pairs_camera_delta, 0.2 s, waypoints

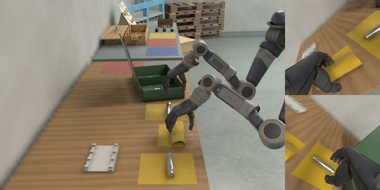R 159 -19 1573, 4 92 38, -100 1 8, 50, tips 15 14 124, 21 79 126, 4 79 125, -12 80 122, -28 81 109. L 162 136 1388, 1 92 39, 100 2 -8, 70, tips 15 -4 124, 21 -90 126, 4 -89 125, -13 -90 122, -28 -91 109. Base. Camera 1542, -4 -92 -38

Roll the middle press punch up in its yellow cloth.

R: position x=+0 y=-1 z=+1 rotation rx=+0.4 ry=-0.1 rz=+0.2 grip=+1 thumb thumb_x=+0 thumb_y=+0 thumb_z=+0 index index_x=+0 index_y=+0 index_z=+0 middle middle_x=+0 middle_y=+0 middle_z=+0 ring ring_x=+0 ring_y=+0 ring_z=+0 little little_x=+1 little_y=+0 little_z=+0 | L: position x=+0 y=+4 z=+2 rotation rx=+0.0 ry=+0.2 rz=+0.7 grip=-1 thumb thumb_x=+0 thumb_y=+0 thumb_z=+0 index index_x=+0 index_y=-1 index_z=+0 middle middle_x=+1 middle_y=-1 middle_z=+0 ring ring_x=+0 ring_y=+0 ring_z=+0 little little_x=+0 little_y=+0 little_z=+0 | base forward=+0 left=+0 turn_left=+0.0
